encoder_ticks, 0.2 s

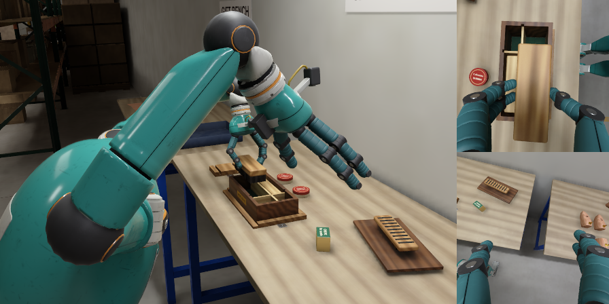R joints 104 134 -32 98 -60 98 -95, 351 -490 361, 57 1 -82, 22 -96 14, 126, tips 0 -75 146, 12 74 147, -12 74 147. L joints 115 84 -63 109 -64 85 -124, 479 189 132, 4 -32 -95, -100 -1 -4, 48, tips 0 33 145, 12 -33 147, -12 -32 146. Torso joints 367. Base. Camera 36 -1059 594, 28 91 -31, 95 -30 -4
3234,3572,1679,3164,1366,3165,965,126,0,-75,146,12,74,147,-12,74,147,3357,3000,1331,3291,1323,3016,635,48,0,33,145,12,-33,147,-12,-32,146,367,0,0,2048

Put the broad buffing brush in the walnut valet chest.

3235,3572,1680,3164,1367,3165,966,126,0,-75,146,12,74,147,-12,74,147,3358,3000,1331,3290,1323,3018,635,34,0,12,139,12,-16,143,-12,-15,142,367,0,0,2047
